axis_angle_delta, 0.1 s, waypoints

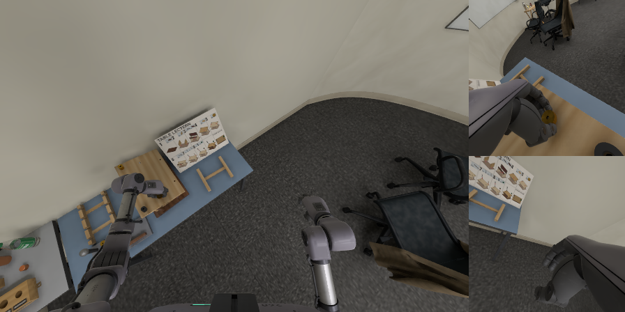R 272 -305 354, -6 -12 -99, 99 8 -7, 40, tips 15 19 124, 23 74 125, 5 74 125, -11 40 66, -27 38 59. L 354 419 185, -17 19 -97, -28 93 24, 20, tips 16 -30 124, 22 -67 125, 5 -65 125, -12 -43 55, -28 -41 51. Base. Head 0 67. Camera 218 0 1074, 39 0 -92, 0 -100 0

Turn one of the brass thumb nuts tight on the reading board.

right position: 0.0 0.0 -0.1; rotation: 0.01 1.00 -0.02 0.5; gripper: 4.0; thumb: 0.0 0.0 0.0; index: 0.0 0.0 0.0; middle: 0.0 0.0 0.0; ring: 0.0 0.0 0.0; little: 0.0 0.0 0.0
left position: 0.0 0.0 -0.2; rotation: -0.11 0.12 -0.99 4.1; gripper: 0.6; thumb: 0.2 -4.0 -2.0; index: -0.2 2.1 -0.7; middle: 0.0 1.9 -0.9; ring: 0.0 0.1 0.0; little: 0.0 0.0 0.0
base: 0.0 0.0 0.0
head: 0.1 0.0
